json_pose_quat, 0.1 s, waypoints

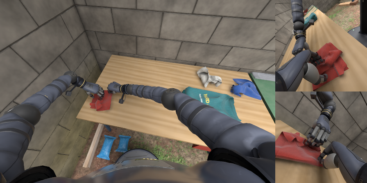R 604 169 819, 23 44 -87, 39 77 50, 0, tips 10 45 123, 17 50 125, 7 45 63, -11 43 56, -22 42 51. L 559 258 833, 0 0 -100, 16 99 0, 44, tips 15 -17 124, 21 -77 125, 4 -76 125, -12 -77 122, -28 -79 109. Base. Head -5 55. Camera 122 -6 1497, 57 -5 -82, -9 -100 0
{"right": {"position": [0.604, 0.169, 0.819], "rotation": [0.061, 0.225, 0.940, 0.250], "gripper": 0.000, "thumb": [0.010, 0.045, 0.123], "index": [0.017, 0.050, 0.125], "middle": [0.007, 0.045, 0.063], "ring": [-0.011, 0.043, 0.056], "little": [-0.022, 0.042, 0.051]}, "left": {"position": [0.559, 0.258, 0.833], "rotation": [0.000, 0.079, 0.997, -0.001], "gripper": 0.044, "thumb": [0.015, -0.017, 0.124], "index": [0.021, -0.077, 0.125], "middle": [0.004, -0.076, 0.125], "ring": [-0.012, -0.077, 0.122], "little": [-0.028, -0.079, 0.109]}, "base": [0.000, 0.000, 0.000], "head": [-0.088, 0.960]}

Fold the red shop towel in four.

{"right": {"thumb": [0.019, 0.073, 0.108], "index": [0.023, 0.018, 0.106], "ring": [-0.011, 0.043, 0.055]}, "left": {"position": [0.559, 0.258, 0.832], "rotation": [0.001, 0.074, 0.997, -0.002], "middle": [0.004, -0.077, 0.125], "ring": [-0.013, -0.076, 0.122], "little": [-0.028, -0.078, 0.109]}, "head": [-0.085, 0.960]}
